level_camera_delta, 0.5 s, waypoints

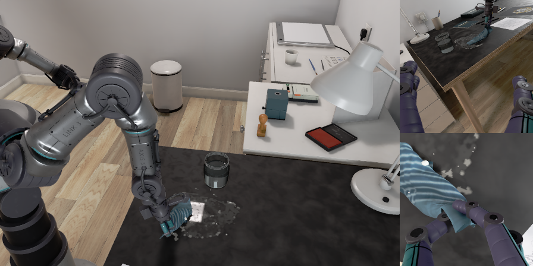R -71 629 501, 22 97 7, 30 0 -95, 0, tips 0 -9 94, 8 -7 94, -8 9 94. L -344 512 909, 71 17 -68, -69 35 -63, 83, tips 0 50 96, 8 -49 97, -8 -49 97. Camera 1425, 0 58 82, 100 0 0

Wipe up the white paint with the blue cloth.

R547500494510500469500t500510495i500492495m500500500 L500500500
